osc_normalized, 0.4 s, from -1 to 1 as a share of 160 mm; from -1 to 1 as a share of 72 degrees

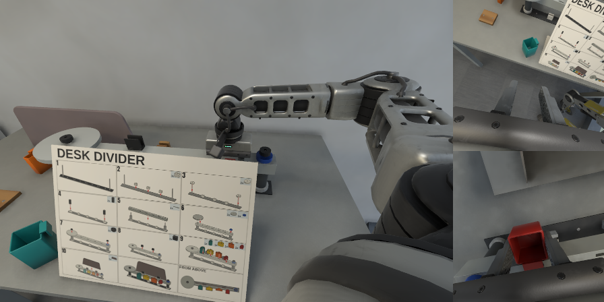R 405 -317 864, 0 0 -100, 72 69 0, 49. L 377 293 1065, 44 -37 -82, -65 -76 0, 38. Base. Head -40 38. Camera 106 -55 1249, 60 -51 -62, -64 -76 0

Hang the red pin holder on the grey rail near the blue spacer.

[0.001, -0.001, 0.009, -0.003, -0.002, 0.000, -0.17, 0.000, 0.000, 0.000, 0.000, 0.000, 0.000, 0.31, 0.000, 0.000, 0.000, 0.000, 0.000]
